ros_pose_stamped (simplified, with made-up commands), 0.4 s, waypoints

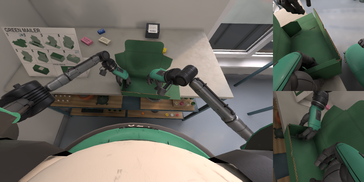R 378 -77 899, 3 3 -100, 72 69 5, 28, tips 15 24 124, 20 67 125, 5 67 125, -13 68 122, -28 69 109. L 422 108 803, -25 9 -96, -3 99 10, 3, tips 14 -46 123, 22 -63 124, 5 -66 123, -12 -67 121, -27 -69 109. Base. Head 2 60. Camera 81 2 1385, 47 2 -88, 4 -100 0
right_pose: {position: {x: 0.3775, y: -0.0769, z: 0.8991}, orientation: {x: 0.391, y: 0.920, z: 0.020, w: 0.010}}
right_gripper: {position: 0.0278}
right_thumb: {thumb_x: 0.0151, thumb_y: 0.0241, thumb_z: 0.1244}
right_index: {index_x: 0.0205, index_y: 0.0671, index_z: 0.1253}
right_middle: {middle_x: 0.0045, middle_y: 0.0666, middle_z: 0.1252}
right_ring: {ring_x: -0.0127, ring_y: 0.0680, ring_z: 0.1217}
right_little: {little_x: -0.0278, little_y: 0.0693, little_z: 0.1093}
left_pose: {position: {x: 0.4219, y: 0.1080, z: 0.8028}, orientation: {x: 0.020, y: -0.991, z: -0.049, w: 0.126}}
left_gripper: {position: 0.0035}
left_thumb: {thumb_x: 0.0145, thumb_y: -0.0459, thumb_z: 0.1228}
left_index: {index_x: 0.0223, index_y: -0.0628, index_z: 0.1235}
left_middle: {middle_x: 0.0046, middle_y: -0.0659, middle_z: 0.1230}
left_ring: {ring_x: -0.0123, ring_y: -0.0674, ring_z: 0.1215}
left_little: {little_x: -0.0272, little_y: -0.0686, little_z: 0.1093}
base: {forward: 0.0000, left: 0.0000, turn_left: 0.000}
head: {pan: 0.037, tilt: 1.047}

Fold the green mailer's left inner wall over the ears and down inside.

right_pose: {position: {x: 0.3589, y: -0.0445, z: 0.9026}, orientation: {x: 0.453, y: 0.889, z: 0.056, w: 0.032}}
right_gripper: {position: 0.0255}
right_thumb: {thumb_x: 0.0154, thumb_y: 0.0266, thumb_z: 0.1239}
right_index: {index_x: 0.0205, index_y: 0.0672, index_z: 0.1253}
right_middle: {middle_x: 0.0046, middle_y: 0.0670, middle_z: 0.1253}
right_ring: {ring_x: -0.0127, ring_y: 0.0684, ring_z: 0.1218}
right_little: {little_x: -0.0280, little_y: 0.0695, little_z: 0.1092}
left_pose: {position: {x: 0.4216, y: 0.1106, z: 0.7975}, orientation: {x: 0.024, y: -0.990, z: -0.054, w: 0.126}}
left_gripper: {position: 0.0003}
left_thumb: {thumb_x: 0.0213, thumb_y: -0.0838, thumb_z: 0.0976}
left_index: {index_x: 0.0206, index_y: -0.0447, index_z: 0.1167}
left_middle: {middle_x: 0.0046, middle_y: -0.0610, middle_z: 0.1212}
left_ring: {ring_x: -0.0118, ring_y: -0.0603, ring_z: 0.1201}
left_little: {little_x: -0.0262, little_y: -0.0665, little_z: 0.1093}
head: {pan: 0.036, tilt: 1.045}
